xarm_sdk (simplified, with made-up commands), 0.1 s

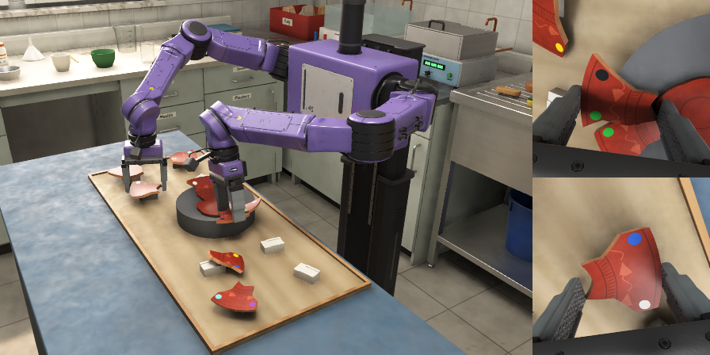R 594 -178 39, 3 -2 -100, 90 -43 4, 83. L 514 108 67, 4 24 -97, -17 -96 -24, 83. Base. Camera 1079 984 672, -54 -71 -44, -80 60 1
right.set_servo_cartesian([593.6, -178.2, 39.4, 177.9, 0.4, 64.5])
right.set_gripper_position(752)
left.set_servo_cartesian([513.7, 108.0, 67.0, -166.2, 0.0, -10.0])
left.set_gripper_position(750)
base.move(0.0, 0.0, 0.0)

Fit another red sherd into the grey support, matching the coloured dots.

right.set_servo_cartesian([593.4, -178.1, 39.8, 177.9, 0.4, 64.5])
right.set_gripper_position(693)
left.set_servo_cartesian([513.6, 107.5, 66.8, -166.2, 0.0, -10.0])
left.set_gripper_position(850)
